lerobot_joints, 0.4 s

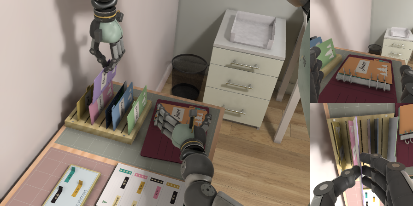R joints 113 16 -123 71 -73 29 -32, 639 -157 209, 0 0 -100, -100 9 0, 0, tips 0 -8 144, 23 6 147, 0 6 146, -23 5 146. L joints -9 11 -17 116 -58 -10 101, 388 -97 110, 26 -95 -15, -96 -25 -8, 126, tips 0 76 145, 23 -74 147, 0 -74 147, -23 -74 147. Torso joints 737. Base. Camera 352 633 747, 13 -76 -63, -98 -21 6
{"right_j1.pos": 113.2, "right_j2.pos": 15.9, "right_j3.pos": -122.8, "right_j4.pos": 71.0, "right_j5.pos": -72.8, "right_j6.pos": 29.3, "right_j7.pos": -31.6, "right_grip.pos": 0, "right_thumb_x.pos": 0.0, "right_thumb_y.pos": -8.5, "right_thumb_z.pos": 144.1, "right_index_x.pos": 23.0, "right_index_y.pos": 5.6, "right_index_z.pos": 146.8, "right_middle_x.pos": 0.0, "right_middle_y.pos": 5.8, "right_middle_z.pos": 145.8, "right_ring_x.pos": -23.0, "right_ring_y.pos": 5.4, "right_ring_z.pos": 146.3, "left_j1.pos": -9.4, "left_j2.pos": 11.4, "left_j3.pos": -16.7, "left_j4.pos": 116.4, "left_j5.pos": -57.8, "left_j6.pos": -9.8, "left_j7.pos": 101.5, "left_grip.pos": 100, "left_thumb_x.pos": 0.0, "left_thumb_y.pos": 75.7, "left_thumb_z.pos": 144.9, "left_index_x.pos": 23.0, "left_index_y.pos": -74.1, "left_index_z.pos": 146.5, "left_middle_x.pos": 0.0, "left_middle_y.pos": -74.1, "left_middle_z.pos": 146.5, "left_ring_x.pos": -23.0, "left_ring_y.pos": -74.1, "left_ring_z.pos": 146.5, "t1.pos": 736.6, "forward.pos": 0.0, "left.pos": 0.0, "turn_left.pos": 0.0}

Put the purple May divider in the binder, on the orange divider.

{"right_j1.pos": 113.5, "right_j2.pos": 17.5, "right_j3.pos": -121.4, "right_j4.pos": 70.6, "right_j5.pos": -74.5, "right_j6.pos": 32.6, "right_j7.pos": -30.2, "right_grip.pos": 0, "right_thumb_x.pos": 0.0, "right_thumb_y.pos": 4.9, "right_thumb_z.pos": 137.1, "right_index_x.pos": 23.0, "right_index_y.pos": -2.6, "right_index_z.pos": 143.2, "right_middle_x.pos": 0.0, "right_middle_y.pos": -0.9, "right_middle_z.pos": 142.9, "right_ring_x.pos": -23.0, "right_ring_y.pos": -3.2, "right_ring_z.pos": 142.5, "left_j1.pos": -9.5, "left_j2.pos": 11.4, "left_j3.pos": -16.7, "left_j4.pos": 116.5, "left_j5.pos": -57.8, "left_j6.pos": -9.8, "left_j7.pos": 101.4, "left_grip.pos": 100, "left_thumb_x.pos": 0.0, "left_thumb_y.pos": 75.8, "left_thumb_z.pos": 144.9, "left_index_x.pos": 23.0, "left_index_y.pos": -74.1, "left_index_z.pos": 146.5, "left_middle_x.pos": 0.0, "left_middle_y.pos": -74.1, "left_middle_z.pos": 146.5, "left_ring_x.pos": -23.0, "left_ring_y.pos": -74.1, "left_ring_z.pos": 146.5, "t1.pos": 736.7, "forward.pos": 0.0, "left.pos": -0.1, "turn_left.pos": 0.0}
